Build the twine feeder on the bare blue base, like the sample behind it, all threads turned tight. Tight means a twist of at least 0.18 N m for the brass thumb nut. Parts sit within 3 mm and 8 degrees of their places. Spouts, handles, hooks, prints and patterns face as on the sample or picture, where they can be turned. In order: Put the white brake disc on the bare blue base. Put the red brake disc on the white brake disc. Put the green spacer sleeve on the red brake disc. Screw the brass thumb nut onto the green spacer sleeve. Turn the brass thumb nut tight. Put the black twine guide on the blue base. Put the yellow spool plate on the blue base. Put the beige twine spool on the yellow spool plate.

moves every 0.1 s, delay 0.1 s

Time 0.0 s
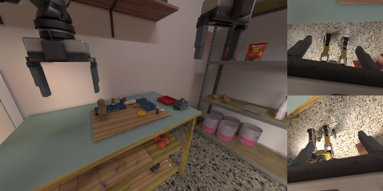C520 R552499324500600500596500529110e587479271 L453522314500600500596500529110e422481250 E484520

hold
B500500494
B500500479
R501500500 L501500500 B500500463
B500500455
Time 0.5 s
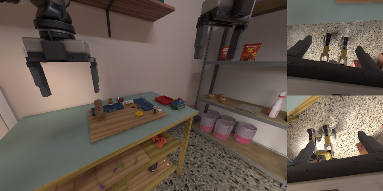C520 R552499324500600500596500529110e587479271 L453522314500600500596500529110e422481250 E484520

B500500459
B500500474
B503500492
B514500501
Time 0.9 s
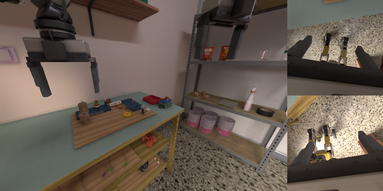C520 R552499324500600500596500529110e587479271 L453522314500600500596500529110e422481250 E484520

B528500502
B542500501
R499501502 L499501502 B552500501
B559500501
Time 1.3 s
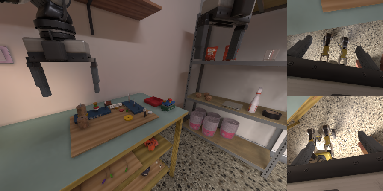C520 R552499324500600500596500529110e587479271 L453522314500600500596500529110e422481250 E484520

B561500501
B560500501
B554500501
B544500501
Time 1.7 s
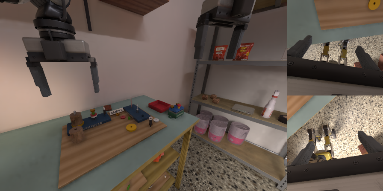C520 R552499324500600500596500529110e587478271 L453522314500600500596500529110e422481250 E484520

B531500501
B516500500
B504500502
B499500510
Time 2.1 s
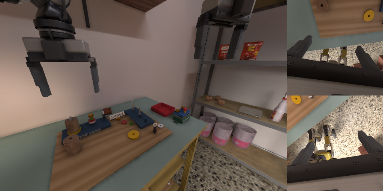C520 R552499324500600499596500529110e587478271 L453522314500600500596500529110e422481250 E484520

B499500521
B500500532
B500500542
R499500500 L499500499 B500500552
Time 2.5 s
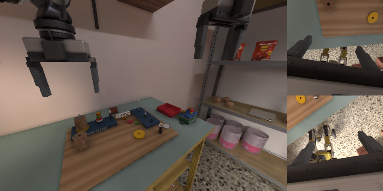C520 R552499324500600500596500529110e587479271 L453522314500600500596500529110e422481250 E484520

B501500560
B501500567
B500500572
B500500576
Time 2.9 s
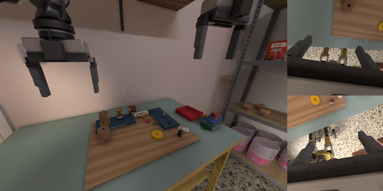C520 R552499324500600500596500529110e587478271 L453522314500600500596500529110e422481250 E484520

R499500500 B500500579
L499500500 B500500580
B500500580
B500500577
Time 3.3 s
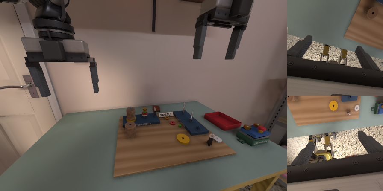C520 R552499325500600500596500529110e587478272 L452522314500600500596500529110e421481250 E484520

B500500573
L501500500 B500500568
B500500562
R501500500 B500500553
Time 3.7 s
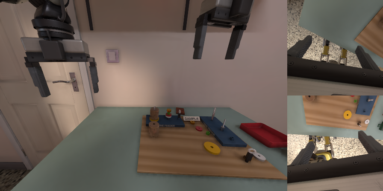C520 R552499325500600500596500529110e587478271 L452522314500600500596500529110e422481250 E484520

B500500544
R501500499 B500500534
R501500499 B500500524
L501500501 B500500513
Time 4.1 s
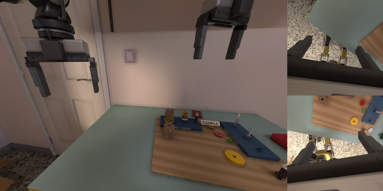C520 R552499324500600500596500529110e588478271 L453522314500600500596500529110e422481251 E484520

R501500500
R501500500
hold
hold
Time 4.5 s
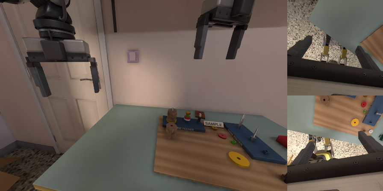C520 R552499324500600500596500529110e587479271 L453522314500600500596500529110e422481250 E484520

hold
E492502
E469506
E436513
E403520
E379525
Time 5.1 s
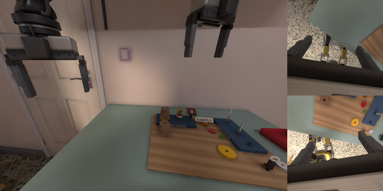C522 R537499331500600500590500544110e580478284 L440522305500600500590500543110e419481237 E475522

E370527
E378525
E402520
E438512
